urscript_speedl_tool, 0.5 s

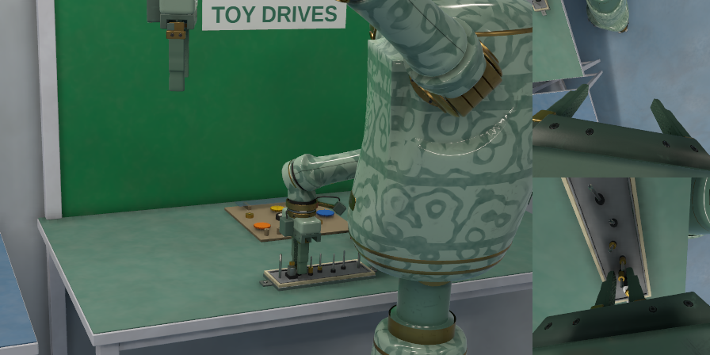R 94 718 1824, 0 100 0, 36 0 -93, 19. L -120 214 1283, 0 100 0, 4 0 -100, 110. Base. Camera 1550, 1 27 96, 100 -3 0

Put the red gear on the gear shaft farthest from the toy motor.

speedl(in_tool([0.003, -0.006, -0.076, 0.00, 0.00, 0.00]), a=5) # right
rq_move(210) # right
speedl(in_tool([0.000, 0.000, 0.000, 0.00, 0.00, 0.00]), a=5) # left
rq_move(0) # left
set_base([0.000, 0.000, 0.000])
